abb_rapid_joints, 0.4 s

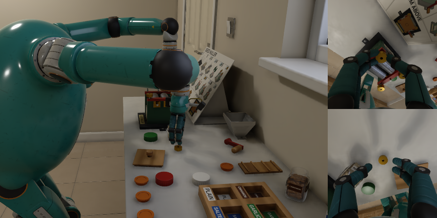R joints 77 85 -63 126 -92 81 13, 393 -278 870, -1 0 -100, -68 -73 0, 45, tips 0 -32 145, 12 31 146, -12 30 147. L joints 110 41 -73 84 -82 89 2, 524 23 967, 0 -6 -100, 42 -91 6, 14, tips 0 16 145, 12 -15 146, -12 -16 146. Torso joints 435. Base. Camera -103 -1102 1284, 45 84 -32, 89 -46 2
T_ROB_R: MoveAbsJ [77.5,84.9,-62.6,126.1,-91.8,81.3,13.4], vmax, fine, tool0;
T_ROB_R: g_MoveTo 45.2;
T_ROB_R: Set_thumb [0.0,-31.9,145.1];
T_ROB_R: Set_index [11.5,30.6,146.2];
T_ROB_R: Set_middle [-11.5,30.2,146.6];
T_ROB_L: MoveAbsJ [110.4,40.8,-73.4,83.8,-82.1,89.2,1.9], vmax, fine, tool0;
T_ROB_L: g_MoveTo 14.5;
T_ROB_L: Set_thumb [0.0,16.4,144.7];
T_ROB_L: Set_index [11.5,-14.9,145.7];
T_ROB_L: Set_middle [-11.5,-15.6,146.5];
Set_torso [435.0];
Set_base [0.0,0.0,0.0];

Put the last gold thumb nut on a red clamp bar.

T_ROB_R: Set_thumb [0.0,-32.0,145.1];
T_ROB_R: Set_index [11.5,30.7,146.2];
T_ROB_R: Set_middle [-11.5,30.2,146.5];
T_ROB_L: MoveAbsJ [109.6,40.6,-73.8,84.1,-82.8,88.4,2.0], vmax, fine, tool0;
T_ROB_L: g_MoveTo 0.4;
T_ROB_L: Set_thumb [0.0,3.3,139.5];
T_ROB_L: Set_index [11.5,-5.1,142.3];
T_ROB_L: Set_middle [-11.5,-2.9,141.7];
